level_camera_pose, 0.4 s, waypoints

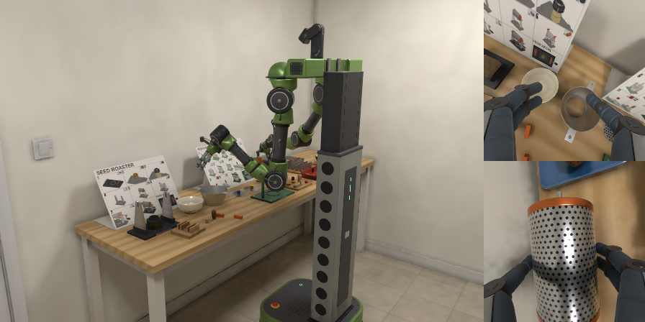R 160 701 2798, -4 90 43, 73 32 -60, 86, tips 0 -52 145, 12 52 147, -12 51 146. L -201 509 1979, -51 82 26, 28 -12 95, 66, tips 0 42 145, 12 -41 147, -12 -41 146. Base. Camera 1560, 0 24 97, 100 0 0
R540675949496590543573532440086t500500500i500500500m500500500 L450627745449582526528488595066t500500500i500500500m500500500 B500500500

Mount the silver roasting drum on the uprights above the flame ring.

R540672949496590543573532440069t500526498i500480499m500479499 L450627745449582526528488595065i500499500 B501500500
